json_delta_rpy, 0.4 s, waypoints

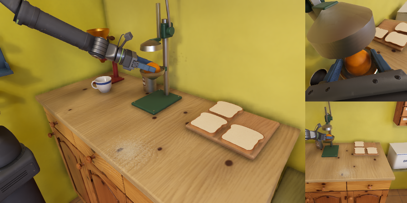R 526 -381 182, 52 -75 -42, -82 -57 0, 76. Camera -161 -772 433, 77 44 -47, 47 -88 -5

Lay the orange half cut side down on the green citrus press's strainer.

{"arm": {"position": {"x": -25.4, "y": 37.4, "z": 17.1}, "rotation": {"roll": -0.1, "pitch": 0.0, "yaw": 0.0}, "grip": 0.84}}
